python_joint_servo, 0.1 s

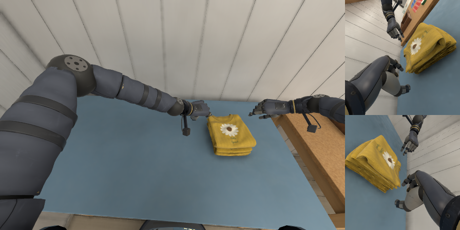R joints 93 65 -123 61 -10 61 50, 572 -434 128, 39 20 -90, 9 96 25, 29, tips 15 16 124, 15 78 125, 7 43 74, -10 40 66, -21 39 60. L joints 100 4 -129 87 9 -11 78, 562 -146 130, 40 -18 -90, -13 96 -25, 29, tips 15 -16 124, 15 -78 126, 6 -44 74, -10 -40 66, -21 -40 59. Torso joints 720. Base. Head 0 48. Camera 130 -1 629, 67 0 -74, 0 -100 0
right.servo_j([1.615, 1.135, -2.153, 1.072, -0.169, 1.065, 0.881])
right.gripper.move(0.029)
right.move_thumb(0.015, 0.016, 0.124)
right.move_index(0.015, 0.078, 0.125)
right.move_middle(0.007, 0.043, 0.074)
right.move_ring(-0.010, 0.040, 0.066)
right.move_little(-0.021, 0.039, 0.060)
left.servo_j([1.745, 0.065, -2.243, 1.518, 0.148, -0.200, 1.363])
left.gripper.move(0.029)
left.move_thumb(0.015, -0.016, 0.124)
left.move_index(0.015, -0.078, 0.126)
left.move_middle(0.006, -0.044, 0.074)
left.move_ring(-0.010, -0.040, 0.066)
left.move_little(-0.021, -0.040, 0.059)
torso.move(0.720)
base.move(0.000, 0.000, 0.000)
head.move(0.000, 0.838)

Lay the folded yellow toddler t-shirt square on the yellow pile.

right.servo_j([1.654, 1.204, -2.139, 1.155, -0.232, 1.024, 0.956])
right.gripper.move(0.062)
right.move_thumb(0.016, -0.008, 0.124)
right.move_index(0.016, 0.104, 0.124)
right.move_middle(0.006, 0.043, 0.074)
left.servo_j([1.792, 0.090, -2.260, 1.605, 0.140, -0.259, 1.422])
left.gripper.move(0.063)
left.move_thumb(0.015, 0.010, 0.124)
left.move_index(0.015, -0.104, 0.125)
left.move_ring(-0.010, -0.040, 0.065)
torso.move(0.719)
head.move(-0.001, 0.837)
